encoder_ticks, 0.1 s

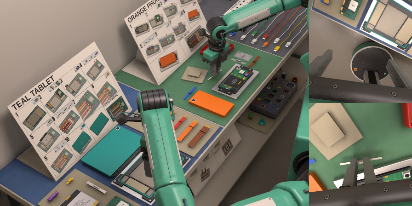R joints -46 112 36 110 -80 73 -121, 511 -434 28, 1 0 -100, -43 -90 0, 13. L joints 111 51 -86 109 -70 104 -119, 512 246 227, 0 0 -100, 0 -100 0, 110. Torso joints 502. Base. Camera 137 1173 1318, 28 -70 -66, -94 -34 -4
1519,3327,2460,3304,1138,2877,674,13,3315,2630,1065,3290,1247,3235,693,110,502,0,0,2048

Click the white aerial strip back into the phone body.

1563,3309,2462,3328,1148,2918,653,0,3315,2630,1065,3290,1247,3235,694,110,502,0,0,2048
